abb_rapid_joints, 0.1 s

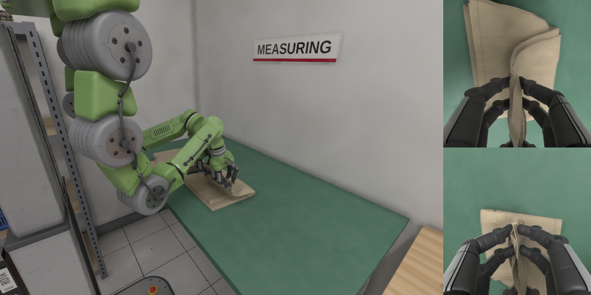R joints -20 -13 22 105 133 120 -22, 454 -88 108, 30 0 -95, -95 0 -30, 2, tips 18 -11 145, 18 7 144, -18 9 144, -18 -8 144. L joints -28 -12 24 100 132 119 -15, 452 44 104, 30 0 -95, 95 -1 30, 0, tips 18 4 147, 18 -11 146, -18 -10 144, -18 8 146. Torso joints 799. Base. Camera -7 -660 566, 55 74 -39, 80 -60 1
T_ROB_R: MoveAbsJ [-20.3,-13.2,22.0,104.6,133.1,119.7,-21.8], vmax, fine, tool0;
T_ROB_R: g_MoveTo 1.9;
T_ROB_R: Set_thumb [18.1,-11.2,145.1];
T_ROB_R: Set_index [18.4,6.8,143.6];
T_ROB_R: Set_middle [-18.4,8.6,144.3];
T_ROB_R: Set_ring [-18.4,-8.2,144.2];
T_ROB_L: MoveAbsJ [-27.6,-12.0,23.9,100.1,131.7,118.6,-15.2], vmax, fine, tool0;
T_ROB_L: g_MoveTo 0.0;
T_ROB_L: Set_thumb [18.2,4.5,146.5];
T_ROB_L: Set_index [18.4,-11.4,146.1];
T_ROB_L: Set_middle [-18.4,-9.6,144.0];
T_ROB_L: Set_ring [-18.4,8.3,146.2];
Set_torso [798.6];
Set_base [0.0,0.0,0.0];

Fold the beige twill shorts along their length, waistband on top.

T_ROB_R: MoveAbsJ [-22.1,-17.1,18.6,108.6,136.7,110.3,-14.8], vmax, fine, tool0;
T_ROB_R: g_MoveTo 0.0;
T_ROB_R: Set_thumb [18.2,16.9,128.0];
T_ROB_R: Set_index [18.4,-29.4,117.4];
T_ROB_R: Set_middle [-18.4,-29.1,116.9];
T_ROB_R: Set_ring [-18.4,29.8,116.2];
T_ROB_L: MoveAbsJ [-29.7,-15.4,20.9,103.6,134.3,110.2,-8.2], vmax, fine, tool0;
T_ROB_L: Set_thumb [18.1,-27.2,123.8];
T_ROB_L: Set_index [18.4,32.8,114.0];
T_ROB_L: Set_middle [-18.4,28.6,116.9];
T_ROB_L: Set_ring [-18.4,-34.2,113.2];
Set_base [-0.1,0.0,0.0];
